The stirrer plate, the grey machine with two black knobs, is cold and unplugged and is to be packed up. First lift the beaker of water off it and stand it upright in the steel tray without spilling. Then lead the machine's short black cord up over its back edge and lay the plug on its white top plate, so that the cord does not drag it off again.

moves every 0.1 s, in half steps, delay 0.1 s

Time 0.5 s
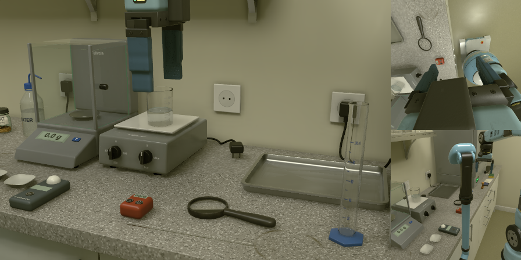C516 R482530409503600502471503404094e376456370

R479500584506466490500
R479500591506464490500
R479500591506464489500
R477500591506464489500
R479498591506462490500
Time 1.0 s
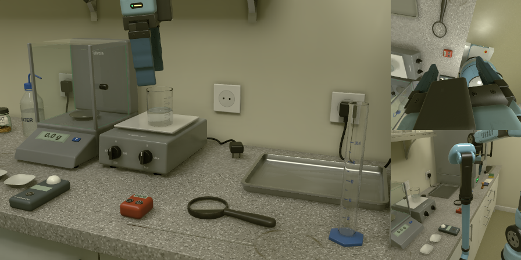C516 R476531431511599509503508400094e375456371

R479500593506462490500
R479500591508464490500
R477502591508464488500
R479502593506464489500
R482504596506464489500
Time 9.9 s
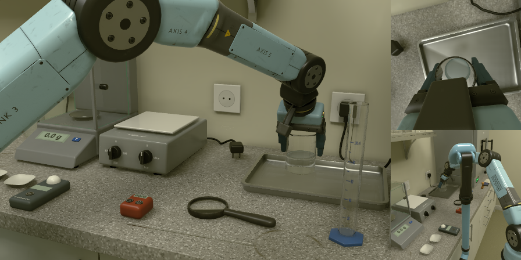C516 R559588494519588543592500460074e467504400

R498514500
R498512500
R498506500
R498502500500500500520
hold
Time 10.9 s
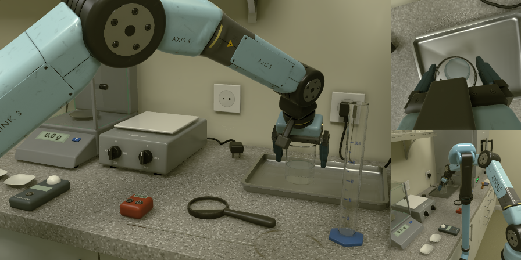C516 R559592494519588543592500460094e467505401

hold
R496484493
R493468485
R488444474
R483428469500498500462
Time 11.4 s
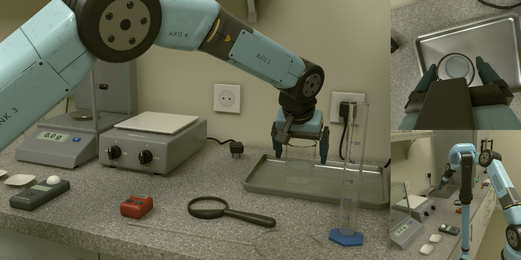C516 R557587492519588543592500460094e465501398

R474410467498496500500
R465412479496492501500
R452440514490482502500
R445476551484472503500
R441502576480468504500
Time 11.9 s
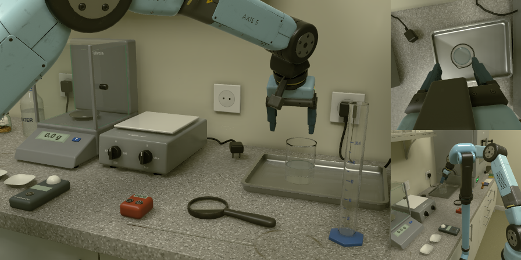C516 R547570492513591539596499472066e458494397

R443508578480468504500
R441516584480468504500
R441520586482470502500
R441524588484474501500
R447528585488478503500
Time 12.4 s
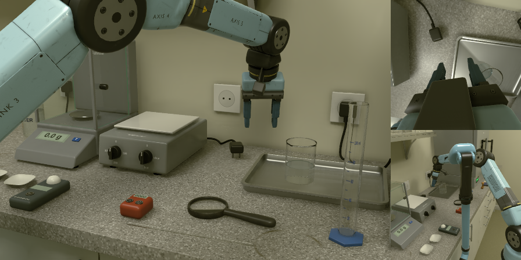C516 R532575513501597525600499499056e459503415

R454534580492486502500
R462532570494492501500
R472524551
R485518534500498500500
R491506516
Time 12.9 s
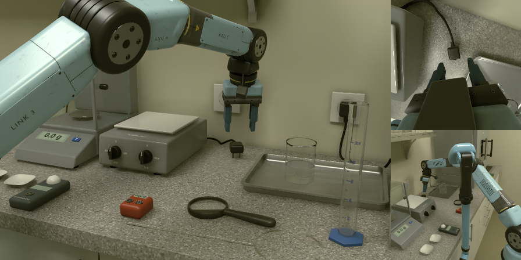C516 R524582529498598521600500507056e459512429

R495502507
hold
hold
hold
R497510503
R497524505500502500500
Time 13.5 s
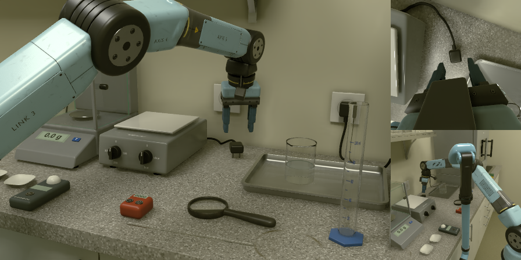C516 R523584530499598521600500507056e459512429

R496540509
R496546509
R496552511
R498550511
R498540511
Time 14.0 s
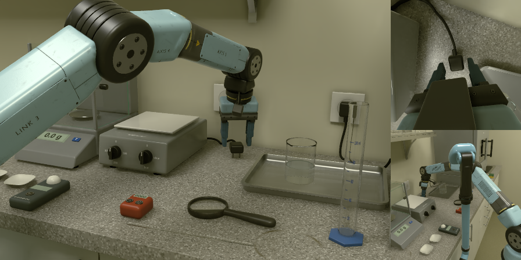C516 R523596532498598521600500507056e460516431

R499526506
R500514502
R500504500
hold
R498496500500500500492
hold
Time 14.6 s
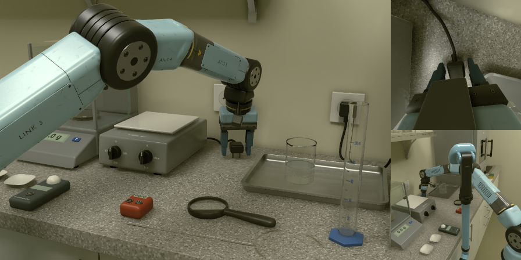C516 R523600533499598521600500506056e461518432

hold
R500498500500500500492
hold
R500498500500500500492
hold
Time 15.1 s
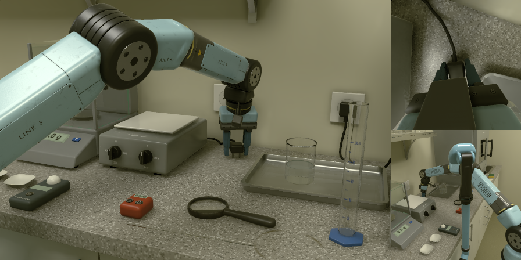C516 R523600533498598521600500507041e461518432

hold
R498494500
R496480501500500500492
R493466504
R493458504
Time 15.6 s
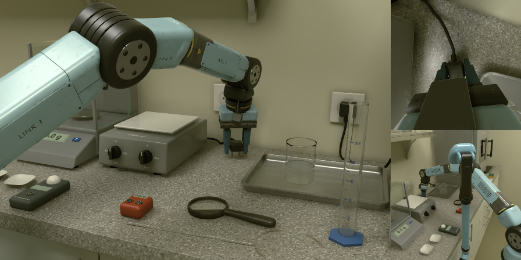C516 R522597533498598521600500506040e460517432

R493462504
R494474501
hold
hold
hold
R491484504498506498500
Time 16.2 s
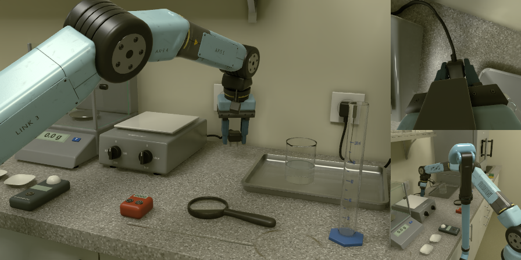C516 R521592534498598521600500506040e459515432

R481468508498512498500
R466448513496520499500
R459436517496528499500
R444424524496532499500
R436424528494534499500
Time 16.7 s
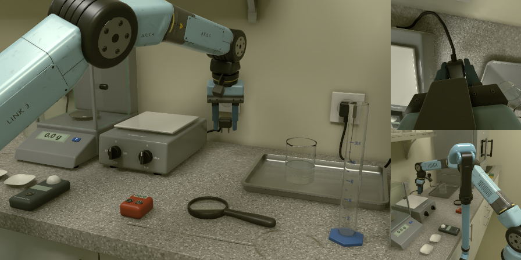C516 R513580537503598518599499487040e450508435

R424434537496536501500
R413446543498536502500
R405462543501534504500
R400474540501530506500
R396488531503526505500
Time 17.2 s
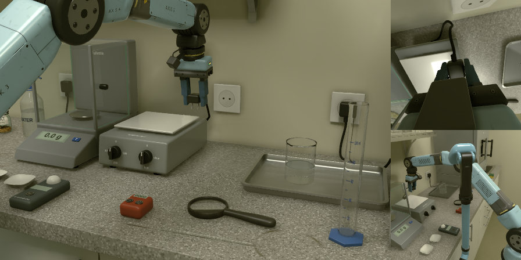C516 R493568547506599514591500459040e438501440

R394498523503524503500
R395504515503520503500
R403508513501516504500
R424506506500514502500
R448506505500510502500
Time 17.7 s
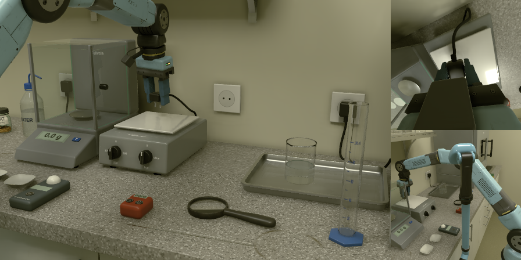C516 R465569552506599514581504442040e423492441

R489502498505504497500
R525506493509500492500
R548506486511500485500
R554508484513500483500
R546508486512500487500
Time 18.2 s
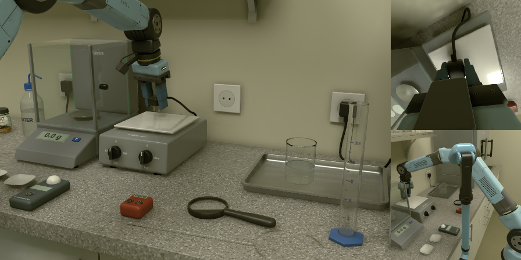C516 R470571549515597522580501440040e421488437

R532510489507500492500
R517512494503500495500
R508512498
R504508499
R502502500500500500522
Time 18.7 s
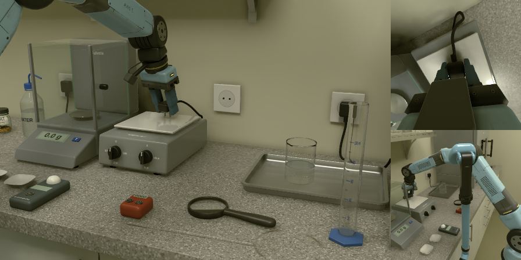C516 R476575548519595525580500440040e422487436

hold
hold
hold
hold
hold
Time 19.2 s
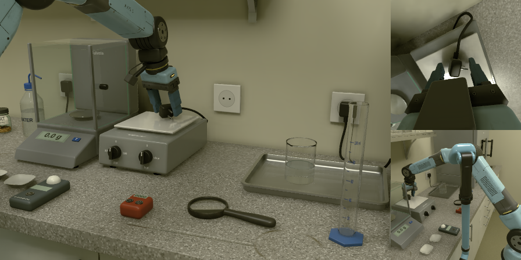C516 R476575548519595525580500440062e422487436

hold
hold
R498482498500500500516
R497466495
R496450491
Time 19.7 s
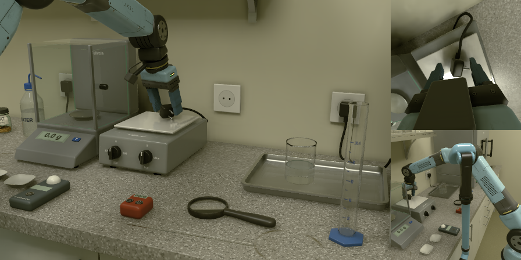C516 R476572547519595525580500440074e422486435

R497442484
R492440473
R489444459
R486450446
R486458437
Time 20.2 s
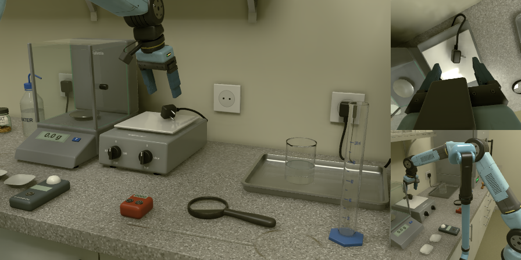C516 R474558539519595525580500440078e418479425

R487470448
R490480465
R495492485
hold
R500500500
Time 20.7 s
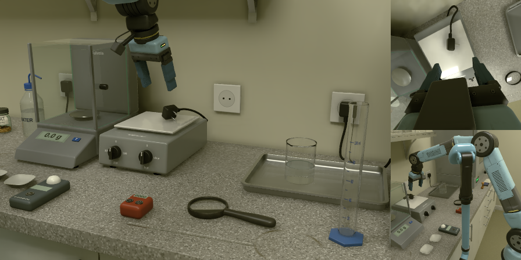C516 R472554531519595525580500440078e414474418

hold
hold
hold
hold
hold
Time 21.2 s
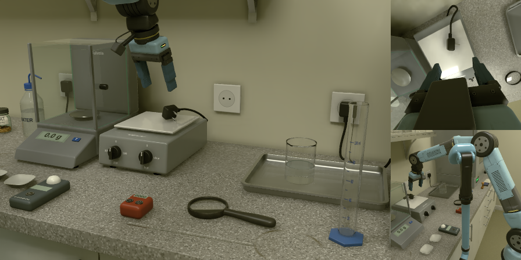C516 R472554530518595525580500440078e414474418

hold
hold
hold
hold
hold
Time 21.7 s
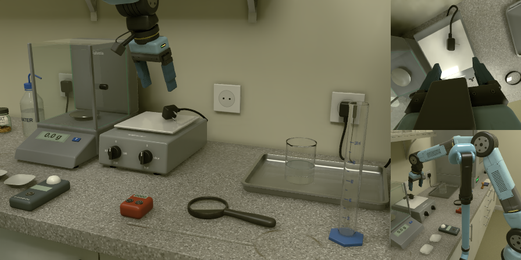C516 R472554531518595525580500440078e414474418

done
